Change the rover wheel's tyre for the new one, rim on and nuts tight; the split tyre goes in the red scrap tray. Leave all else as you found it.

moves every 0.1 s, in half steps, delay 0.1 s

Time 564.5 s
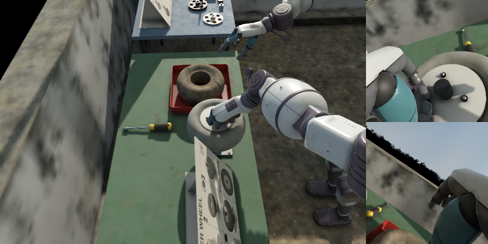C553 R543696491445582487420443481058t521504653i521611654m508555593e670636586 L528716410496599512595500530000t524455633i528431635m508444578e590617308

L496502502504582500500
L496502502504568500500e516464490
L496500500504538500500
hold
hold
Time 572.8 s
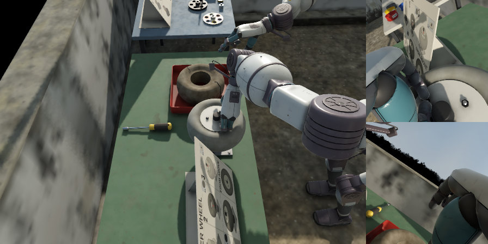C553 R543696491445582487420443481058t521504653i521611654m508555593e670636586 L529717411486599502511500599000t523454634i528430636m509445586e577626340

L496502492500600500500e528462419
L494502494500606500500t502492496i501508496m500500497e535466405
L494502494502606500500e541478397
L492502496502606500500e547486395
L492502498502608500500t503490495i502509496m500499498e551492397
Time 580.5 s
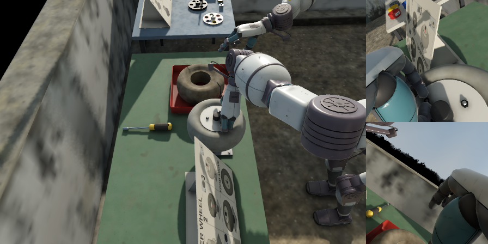C553 R543696491445582487420443481058t521504653i521611654m508555593e670635585 L530717411486599501504500600001t523457633i527426635m509446592e577627340

hold
L498500502t500497500i500503500
L498500502500502500500t500495500i501505500
hold
Lt500496500i500501500
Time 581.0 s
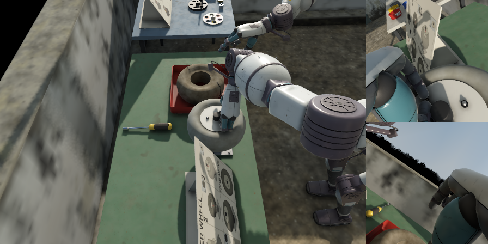C553 R543696491445582487420443481058t521504653i521611654m508555593e670635585 L529717411486599500504500600000t524454633i527429636m509446592e577627340

Lt500500499i500502499
L500502500500502500500t501496497i501505497m500500498
Lt502493495i502509495m500501496
Lt501494497i501506497
Li501507497m500500496
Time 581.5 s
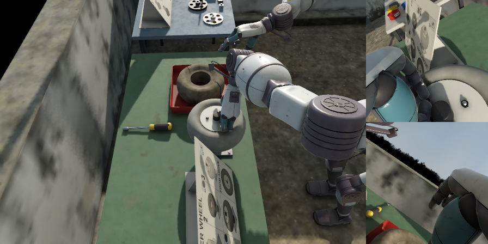C553 R543696491445582487420443481058t521504653i521611654m508555593e670635585 L529717411486599501505500600000t524454633i527430635m509446590e577627340

L500500500500508500500t501493497m500500496
L498500498500544500500t502492496i502508496m500500496
L498500496500582500500m500500496e518470439
L496502494500600500500e528458419
L494502494502604500500t502491495i501510495m500500497
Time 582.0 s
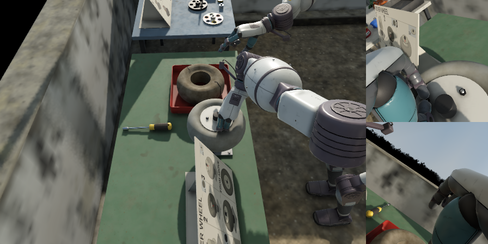C553 R543696491445582487420443481058t521504653i521611654m508555593e670635585 L529717411487599505536501593000t523454633i528430635m509446584e579624333

L494502496502606500500m500499497e541478397
L492502498502606500500
L494502498502606498500e549490403
L494502498502604500500t503490495i502509496m500499498e548490417
L494502500502594500500
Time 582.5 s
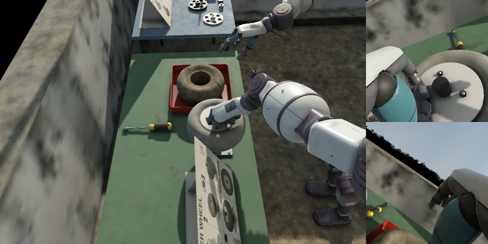C553 R543695491445582487420443481058t521504653i521611654m508555593e670635585 L528717410499599512599500510000t523454633i527430635m509445580e590617308

L496502502502582498500e525484465
L496502502504566500500e514458496
L498502502504536500500
hold
hold
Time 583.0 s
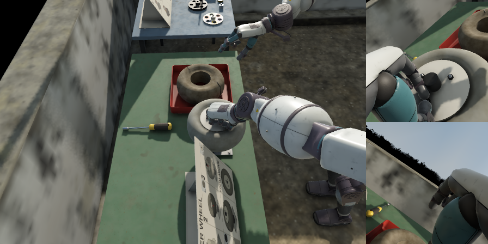C553 R543696491445582487420443481058t521504653i521611654m508555593e670635585 L528717410506599512589500455000t524454633i528430635m509444579e596610301

hold
L500500500500500500500
hold
hold
hold
L500500500
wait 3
L500500502t502491496i501507497e500510496
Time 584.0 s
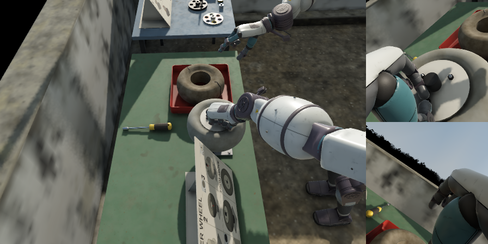C553 R543696491445582487420443481058t521504653i521611654m508555593e670635585 L528717410506599512589500455000t524454633i528430635m509444579e596610301

L502502502500494500500t501496498i500503498e500524490
L504504502500466500500t500500499i500499500e497566478
Re500498500 L504504500500436500500t500501500e492576486
L506502500500418500500t500501500i500499500
L506500502498408502500t500502501i500499500e465522549
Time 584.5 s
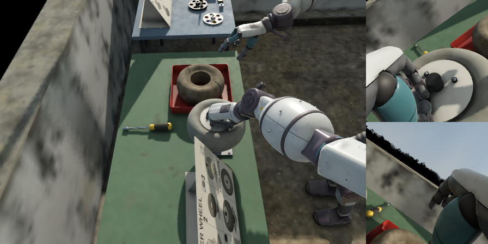C553 R543696491445582487420443481058t521504653i521611654m508555593e670635585 L528717410504599514598499478000t524454633i528429635m509444579e595621298

L506500504498400502500t500503500i500497500e452512581
L506500506496396502500e447508600
L506502504496394500500m500501506e447516610
L504502506496394500500i499499500m500502509e451512617
L504502506496392498500m500502509e457516617
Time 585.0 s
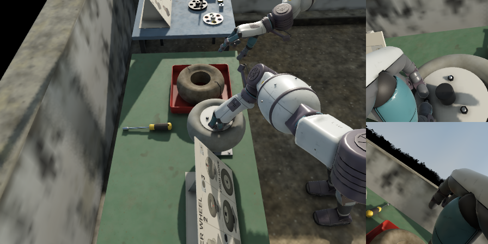C553 R543696491445582487420443481058t521504653i521611654m508555593e670635585 L529717410491599512575499566001t524457633i528426635m509445580e584626317

L502498508496392498500m499500508e467518605
L504500508494410498500e477500593
L502498504494452498500m500499504e488488558
hold
hold
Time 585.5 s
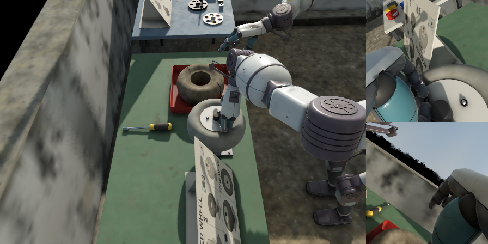C553 R543696491445582487420443481058t521504653i521611654m508555593e670635585 L529717411486599501504500600001t523458633i527426635m508446592e577627340

Lt501499500
hold
Li500501500
Lt500496500i500505500
Lt500496500
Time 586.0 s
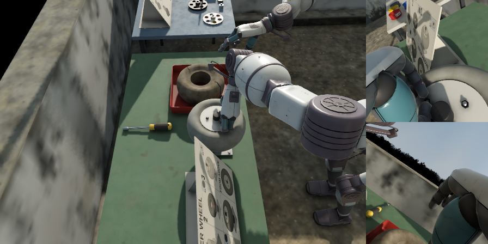C553 R543696491445582487420443481058t521504653i521611654m508555593e670635585 L529717411486599500504501600001t524457633i527426635m509446593e577627340

L500502500t500496500i501505500
Lt500497500i500500499
Lt501498499i501503498
Lt501495497i501506497m500500496
L498502500500502500500t502492495i502510495
hold
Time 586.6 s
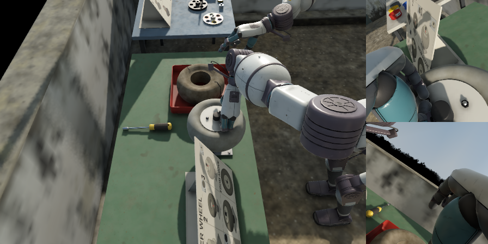C553 R543696491445582487420443481058t521504653i521611654m508555593e670635585 L530717411486599500504501600000t524454633i527430635m509446592e577627340

Lt502491495m500500496
L498500502500504500500m500500496
L498500498502536500500m500500496
L496500496502574500500m500500496e517468446
L496500494500598500500e526456425
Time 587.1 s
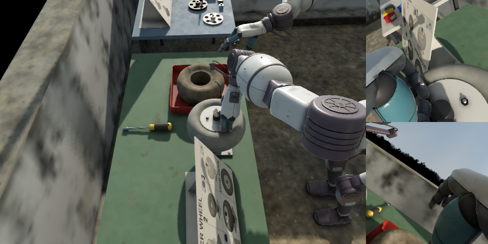C553 R543696491445582487420443481058t521504653i521611654m508555593e670635585 L529717411486599502516500599000t523454633i528430635m509446585e578626338

L494500496500606500500m500500496
L494502496502606500500e539474399
L492502498504606500500
L492502498502606500500i501509496m500499498e549488401
L492502500502606500500e548490415
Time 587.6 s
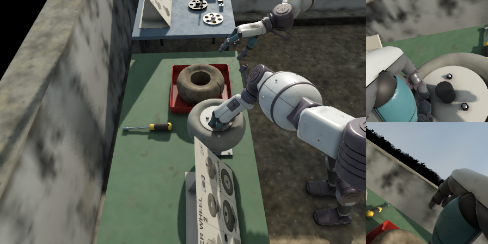C553 R543696491445582487420443481058t521504653i521611654m508555593e670635585 L529717410494599512590500543000t523454633i528430635m509446580e587618314

L494502502502596500500e540492433
L496502502504584498500
L496502502504572498500e516464490
L498500502504542500500
L500500502502514500500e502484504
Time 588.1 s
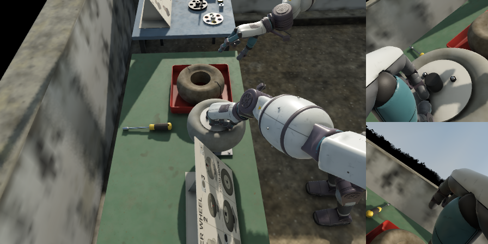C553 R543696491445582487420443481058t521504653i521611654m508555593e670635585 L528717410505599512594499466000t523455633i527431635m509445579e595612301

hold
hold
L500500500500500500500
hold
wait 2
Li501507497e500510496
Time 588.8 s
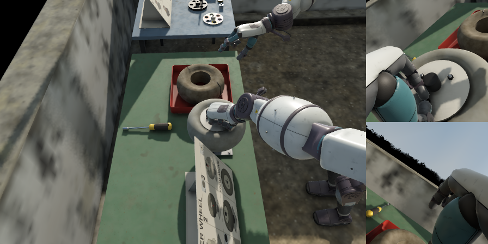C553 R543696491445582487420443481058t521504653i521611654m508555593e670635585 L527717410507599512589500454000t524455633i527431635m509445579e596610301

L502502502500492500500t501496498i501503499e500530488
L506504502500464500500t500501500i500499500e497568478
Re500500500 L506504500500432500500e492574488
L506502500500414500500t500502500
L506500502498404502500t500502500i500499500e462522557
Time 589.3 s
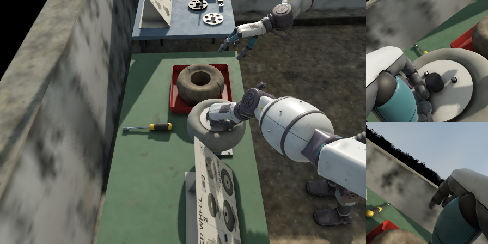C553 R543696491445582487420443481058t521504653i521611654m508555593e670635585 L528717410505599513596499471000t523455633i527430635m509445579e595621298

L506502504498398502500t500503500i499498500e452512579
L506502506498396500500t500501500e449510595
L506502504496394500500i499498500m500501504
L504500506494392500500i500499500m500501507e451506619
L504502508494392498500t501500500i500499500m500502509e457512619
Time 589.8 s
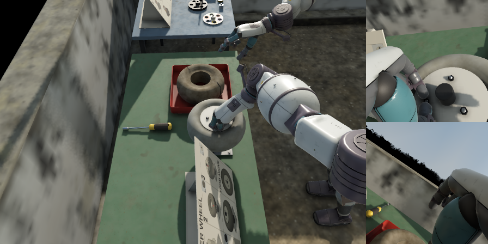C553 R543696491445582487420443481058t521504653i521611654m508555593e670635585 L529717410491599513574499567001t523458633i527427635m509445579e584627317

L502498508496394498500m500500508e467516607
L504500506496414498500m500500506e478496587
L502498504496454498500m500499504
hold
hold
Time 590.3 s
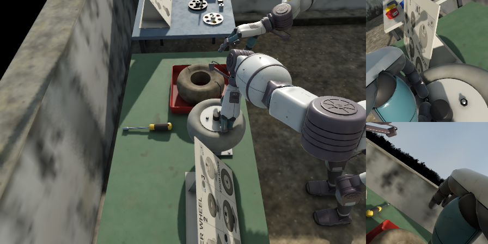C553 R543696491445582487420443481058t521504653i521611654m508555593e670635585 L529717412486599502506499600001t524458633i527426635m509446590e577628340

hold
L498500498t500497500i500503500m500500501
Lt500495500i500505500
L500500498498502500500
Lt500496500i500501500
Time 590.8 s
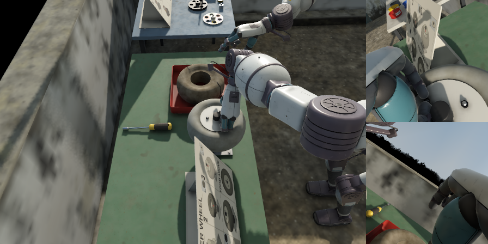C553 R543696491445582487420443481058t521504653i521611654m508555593e670635585 L529717411486599501503500600000t524455633i527429636m509446592e577627340

Lt501499499i501502499
Lt501496497i501505497m500500498
Lt502492495i502509495m500501496
L498500500500502500500t501491495
Lt502490495i502509495m500500496
L498500500502508500500t502490495m500500496
